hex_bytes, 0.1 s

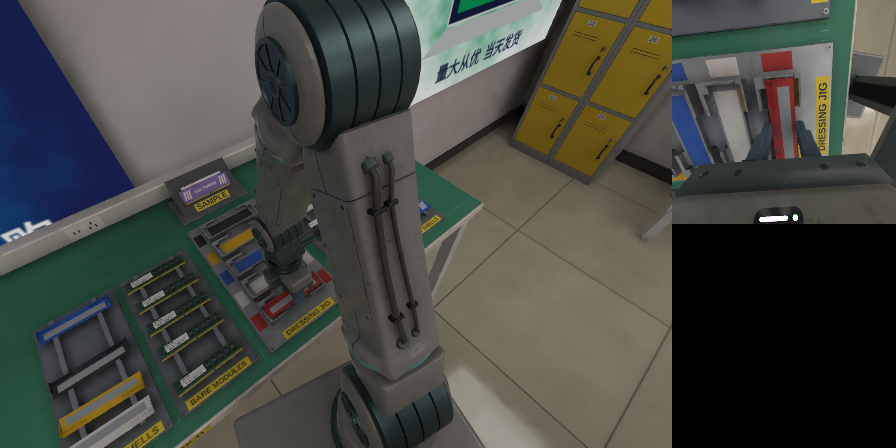R -96 647 362, 1 100 0, 64 0 -77, 34. Base. Camera 675, 0 76 65, 100 0 0

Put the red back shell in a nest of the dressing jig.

801801808800800800C5D800800800
